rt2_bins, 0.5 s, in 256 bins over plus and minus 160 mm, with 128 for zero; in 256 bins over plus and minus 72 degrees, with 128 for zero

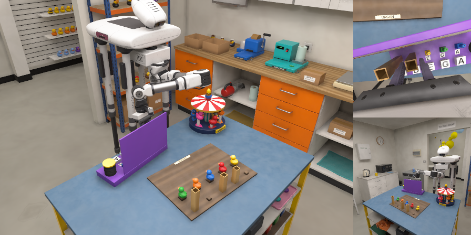R 494 -318 1008, 21 2 -98, 11 -99 0, 38. Base. Camera 1500 -1070 1846, -61 60 -52, 70 72 0

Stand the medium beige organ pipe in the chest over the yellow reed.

0 142 116 205 129 121 126 168 128 128 128
